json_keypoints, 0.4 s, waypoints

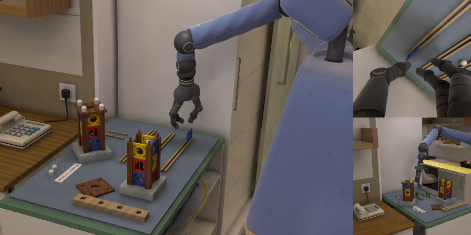R 755 -450 111, 6 -20 -98, 54 83 -14, 30, tips 0 -14 177, 15 57 178, -15 20 178. Base. Camera -287 1128 930, 53 -75 -39, -81 -58 4
{"arm": {"points": [748.4, -426.3, 228.0, 741.5, -471.2, 114.2, 768.7, -429.8, 107.2], "thumb": [0.0, -13.9, 176.8], "index": [15.2, 56.7, 177.8], "middle": [-15.2, 20.5, 178.1]}, "base": [0.0, 0.0, 0.000]}

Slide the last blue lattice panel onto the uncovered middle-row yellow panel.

{"arm": {"points": [751.4, -430.4, 211.2, 745.0, -475.9, 97.6, 772.3, -434.9, 90.6], "thumb": [0.0, -14.3, 175.9], "index": [15.2, 56.9, 177.7], "middle": [-15.2, 20.7, 177.8]}, "base": [0.0, 0.1, 0.000]}
